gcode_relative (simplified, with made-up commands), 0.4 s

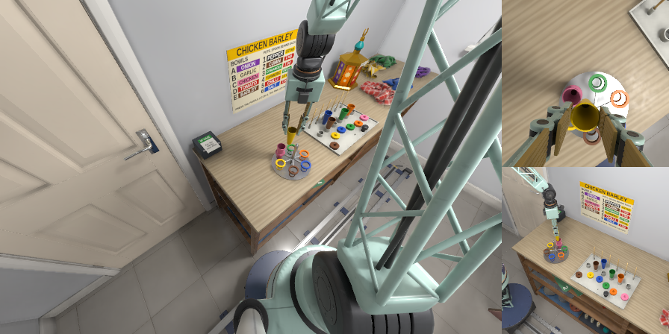R 615 -21 222, 1 -2 -100, -18 -98 2, 43. Base. Camera 53 205 735, 58 -4 -81, -7 -100 0

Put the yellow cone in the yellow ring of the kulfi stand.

G91 G1 X-50.1 Y33.7 Z-30.0 A0.0 B0.0 C0.0 S35.7
